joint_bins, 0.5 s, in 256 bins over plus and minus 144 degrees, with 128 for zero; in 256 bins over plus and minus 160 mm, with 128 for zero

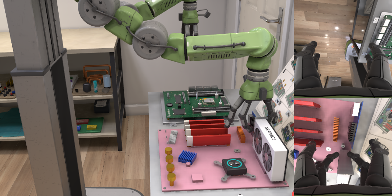R joints 2 27 15 51 141 114 129, 607 -226 66, 0 -3 -100, 98 19 0, 126, tips 18 -77 146, 18 74 147, -18 19 147, -18 -19 147. L joints 24 -17 61 70 64 -153 137, 435 355 169, 0 0 -100, 13 -99 0, 126, tips 18 74 147, 18 -74 147, -18 -74 147, -18 74 147. Torso joints 784. Base. Camera 368 -1186 588, -8 91 -41, 100 7 -4

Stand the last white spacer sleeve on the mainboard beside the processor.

128 129 126 126 130 124 130 255 128 128 128 128 128 128 128 128 128 128 128 128 128 128 128 128 128 128 128 255 128 128 128 128 128 128 128 128 128 128 128 128 128 128 128 128
